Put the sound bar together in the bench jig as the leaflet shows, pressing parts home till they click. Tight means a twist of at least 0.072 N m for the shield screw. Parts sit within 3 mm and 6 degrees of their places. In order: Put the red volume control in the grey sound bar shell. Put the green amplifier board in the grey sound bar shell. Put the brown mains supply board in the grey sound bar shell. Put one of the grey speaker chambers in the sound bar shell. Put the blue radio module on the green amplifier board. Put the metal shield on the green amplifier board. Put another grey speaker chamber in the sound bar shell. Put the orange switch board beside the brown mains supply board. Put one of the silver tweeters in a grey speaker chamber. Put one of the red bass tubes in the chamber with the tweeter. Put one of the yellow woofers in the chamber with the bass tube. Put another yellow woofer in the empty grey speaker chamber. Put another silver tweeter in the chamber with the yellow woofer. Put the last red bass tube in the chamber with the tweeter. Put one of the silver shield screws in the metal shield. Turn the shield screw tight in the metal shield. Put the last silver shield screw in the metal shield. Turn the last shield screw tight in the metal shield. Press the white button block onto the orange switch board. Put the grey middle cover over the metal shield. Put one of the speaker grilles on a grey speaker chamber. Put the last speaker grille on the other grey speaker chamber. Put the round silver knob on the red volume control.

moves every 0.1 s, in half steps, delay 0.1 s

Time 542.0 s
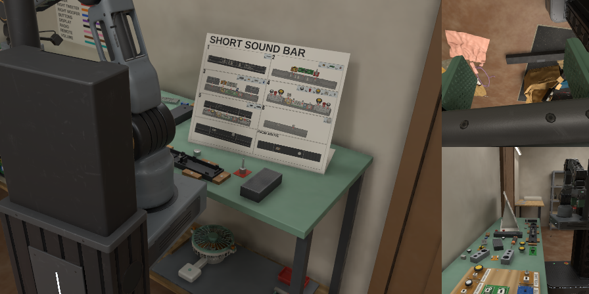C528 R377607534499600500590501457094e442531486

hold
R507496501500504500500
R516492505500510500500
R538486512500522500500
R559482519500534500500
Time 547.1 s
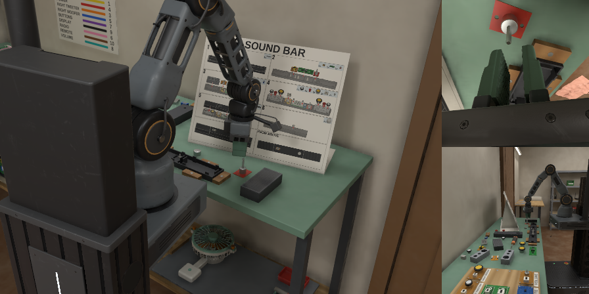C528 R519657543500600500486500401018e487539504

R511514503
R513522503
R513530503
R508534503
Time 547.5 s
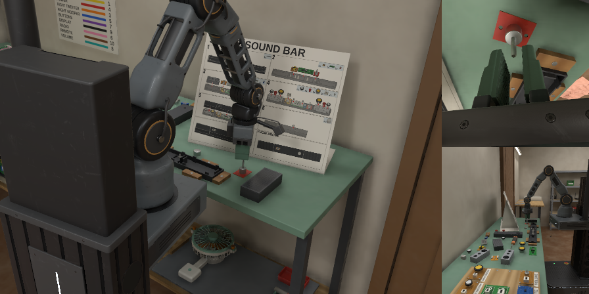C528 R521661544500600500486500401018e489541506

R504534500
R502528499
R500518500
R498512501
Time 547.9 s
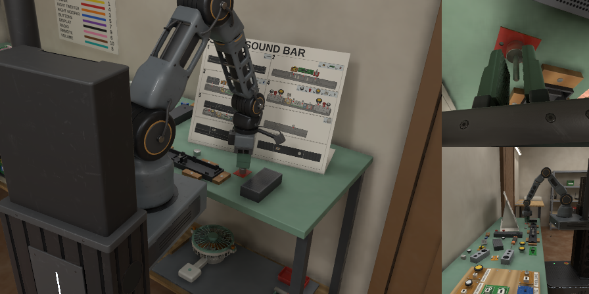C528 R522667544500600500486500401018e493545509

hold
hold
hold
R500500500500500500483
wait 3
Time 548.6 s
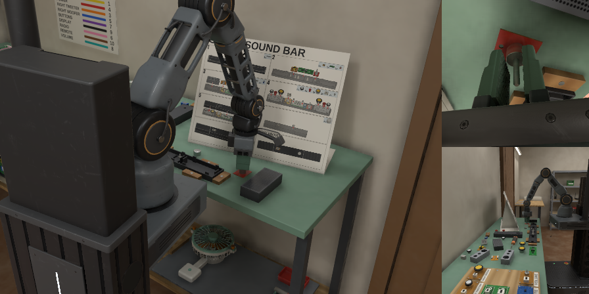C528 R522668544500600500486500401018e494546510

hold
hold
hold
hold
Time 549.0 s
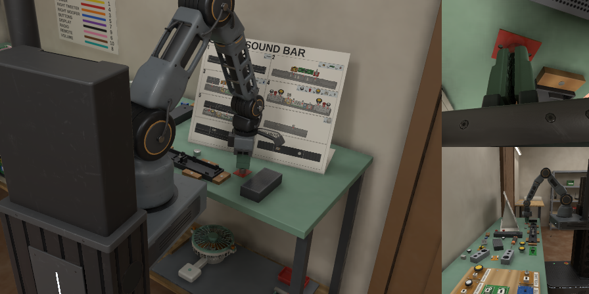C528 R522668544500600500486500401005e494546510

hold
R500494500
R496486500
R484476504
R469466509
R449458515
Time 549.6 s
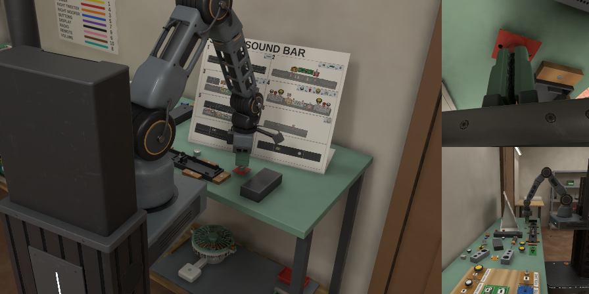C528 R521666544500600500486500401005e492544509

R433456519500498500500
R418464524
R408474527500498500500
R405482529500496500500
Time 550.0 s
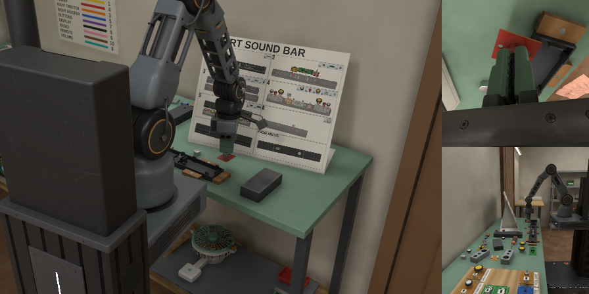C528 R509658547500600500487500401005e481538506

R404490527
R405502529
R408514527501498502500
R422522522
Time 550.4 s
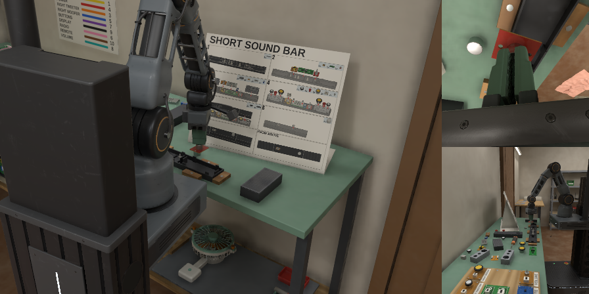C528 R486655554501600500489500401005e471536506

R439524518500498500500
R462522513
R479518507
R492510502
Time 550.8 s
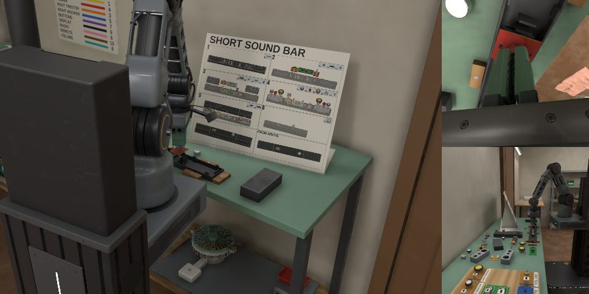C528 R473659558501600500490500400005e466539512

R496504502
hold
R500500500
hold
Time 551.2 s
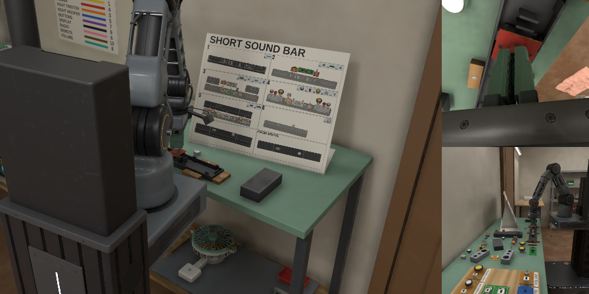C528 R471661558500600500490500400005e466539513

hold
R500500500501498502500
R499502498
R501504497
R499506498
R499510498498500501500
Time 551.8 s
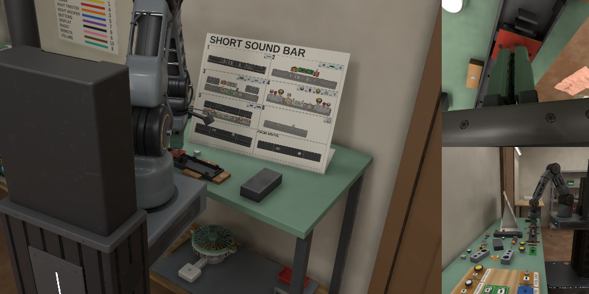C528 R471661558500600500491500400005e466539513

R499512498
R500514500
R500516500
R500516500
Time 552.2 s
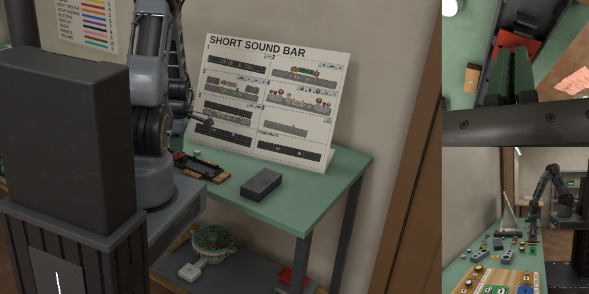C528 R471664558499600500491500400005e466541515

R501514502
R500508500
R500508500
hold
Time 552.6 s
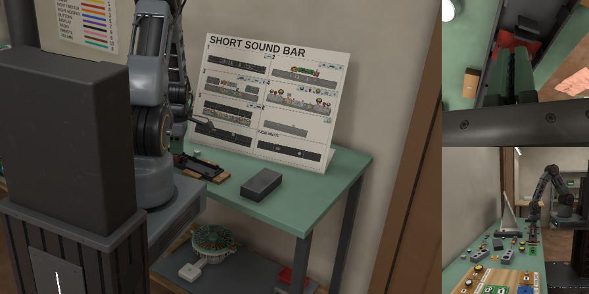C528 R471666558499600500491500400005e467542517

hold
R500508500499500503515
hold
hold
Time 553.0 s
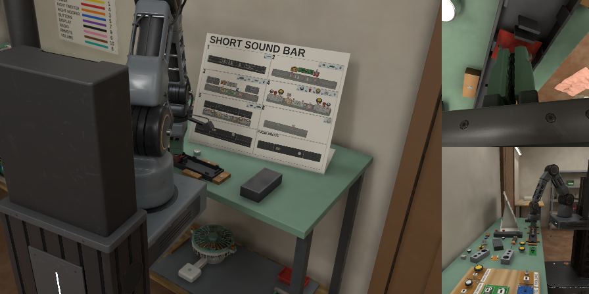C528 R471666558499600500491500400005e467542517

hold
R500502500500500500500
hold
R500500500
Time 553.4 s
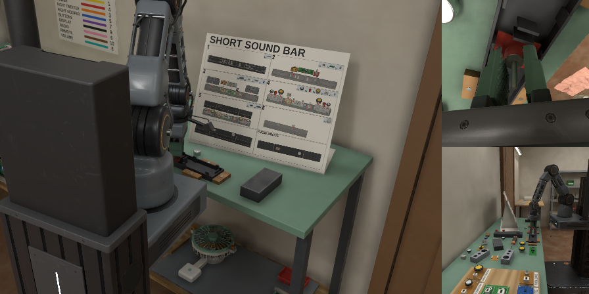C528 R471667558499600500491500400020e467542517

R500496500
R500488500
R500478500
R500470500
